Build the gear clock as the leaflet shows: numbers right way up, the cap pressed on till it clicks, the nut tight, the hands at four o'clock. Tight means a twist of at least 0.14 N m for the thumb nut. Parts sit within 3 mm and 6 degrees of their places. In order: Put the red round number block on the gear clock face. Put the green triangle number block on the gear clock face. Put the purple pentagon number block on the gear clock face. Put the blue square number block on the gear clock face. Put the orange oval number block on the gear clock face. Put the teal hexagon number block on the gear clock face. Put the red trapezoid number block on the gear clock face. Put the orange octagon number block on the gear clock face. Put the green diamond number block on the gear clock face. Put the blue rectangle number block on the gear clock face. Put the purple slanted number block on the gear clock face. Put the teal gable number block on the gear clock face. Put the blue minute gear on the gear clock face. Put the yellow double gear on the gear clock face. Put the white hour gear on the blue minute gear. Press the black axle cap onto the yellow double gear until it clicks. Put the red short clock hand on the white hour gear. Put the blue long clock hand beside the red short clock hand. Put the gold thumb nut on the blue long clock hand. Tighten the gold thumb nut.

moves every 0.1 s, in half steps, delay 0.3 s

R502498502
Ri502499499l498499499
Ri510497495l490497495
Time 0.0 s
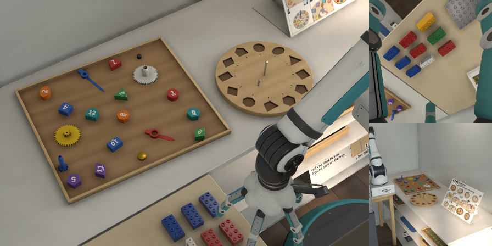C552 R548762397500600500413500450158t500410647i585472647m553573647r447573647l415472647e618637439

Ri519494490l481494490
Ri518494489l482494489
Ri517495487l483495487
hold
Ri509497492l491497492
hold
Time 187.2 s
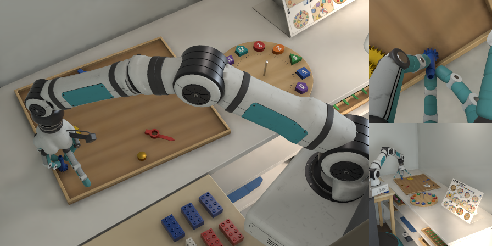C552 R425813467500600500410500456014t500486646i610465632m509512646r492512646l389464631e515707446

Rt500503499i501500499m499499499r501498499l499500500
Rt500509495i496501503m496495496r504494496l506502505
R502494500i494502505l506502505
R508472504i494502505m496495497r504494496l506502505
R519448511t500506497i494502505l506502505
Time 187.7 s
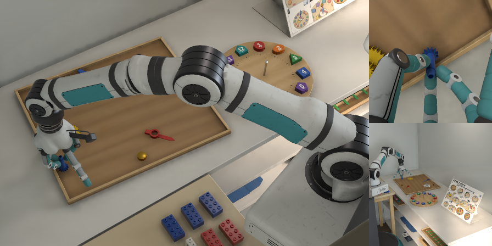C552 R425813467500600500410500456010t500488645i609464633m508511645r493510645l390465632e515707446

R549446527i494502505l506502505
R580458545i494502504l506502504
R601472556500502500500i496501503l503501502
R609482560500504500500
R611486563i498501501m497495497l503501502
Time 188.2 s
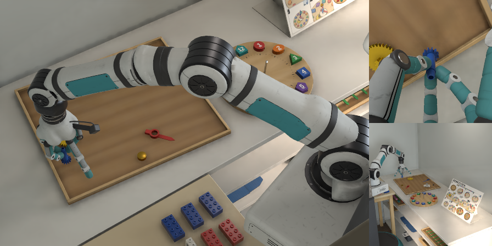C552 R432804472500600500410500456009t500488644i601467639m507511644r493510645l398467639e523695448

R611486563500502498500i501500500
R611488563500504498500
R611488563500504498500i498501501
R611486563500504498500
R611486561
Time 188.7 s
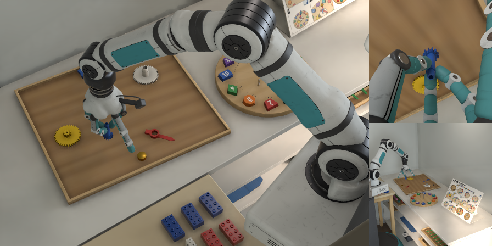C552 R461800489499600500409499458009t500488645i598468641m507511644r493510645l403469642e540678454

R611488561500504500500i497501502
R611488563
R609488562500504498500
R609488562502504498500
R611486563502504498500
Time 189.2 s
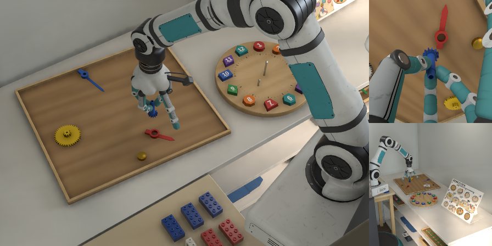C552 R491797506499600499408499462009t500488645i595469643m508511644r493510645l404469642e556669459

R611486563500504498500
R611488563500504498500
R609488562i501500499
R611488561500504498500
R611488561
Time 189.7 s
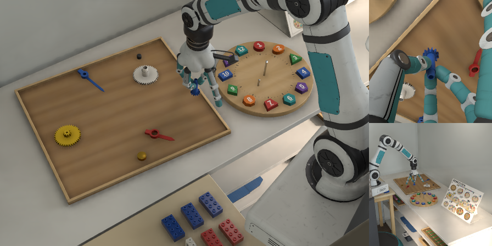C552 R521794524500600500406499465009t500488645i594470644m508511644r493510645l404469642e570665462

R609486562500502500500i498500501
R607488562502504500500
R601490558
R591494549500502498500
R568504536
